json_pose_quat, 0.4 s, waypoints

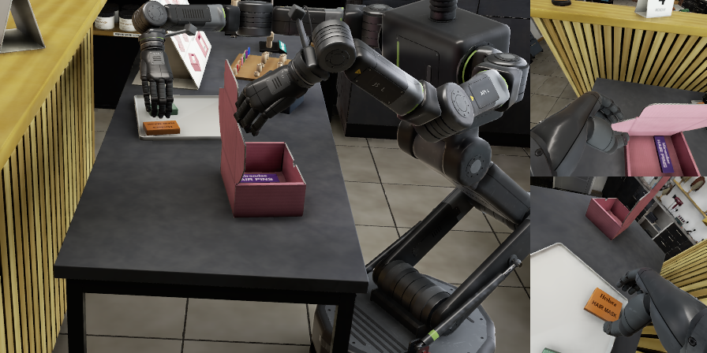R 638 -323 869, 0 -1 -100, 25 97 -1, 70, tips 15 4 125, 21 90 126, 4 89 125, -13 89 122, -27 92 108. L 688 184 1045, -21 -57 -80, -98 10 18, 26, tips 15 -26 124, 21 -67 125, 4 -68 125, -12 -68 122, -27 -71 110. Base. Camera 1488 1409 1614, -51 -75 -43, -84 53 7
{"right": {"position": [0.638, -0.323, 0.869], "rotation": [0.000, 0.126, 0.992, -0.003], "gripper": 0.070, "thumb": [0.015, 0.004, 0.125], "index": [0.021, 0.090, 0.126], "middle": [0.004, 0.089, 0.125], "ring": [-0.013, 0.089, 0.122], "little": [-0.027, 0.092, 0.108]}, "left": {"position": [0.688, 0.184, 1.045], "rotation": [0.286, 0.655, -0.686, 0.140], "gripper": 0.026, "thumb": [0.015, -0.026, 0.124], "index": [0.021, -0.067, 0.125], "middle": [0.004, -0.068, 0.125], "ring": [-0.012, -0.068, 0.122], "little": [-0.027, -0.071, 0.110]}, "base": [0.000, 0.000, 0.000]}

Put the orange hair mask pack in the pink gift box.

{"right": {"position": [0.637, -0.320, 0.818], "rotation": [0.001, 0.126, 0.992, 0.001], "middle": [0.004, 0.090, 0.125], "ring": [-0.013, 0.090, 0.122]}, "left": {"position": [0.688, 0.184, 1.044], "little": [-0.028, -0.070, 0.110]}}
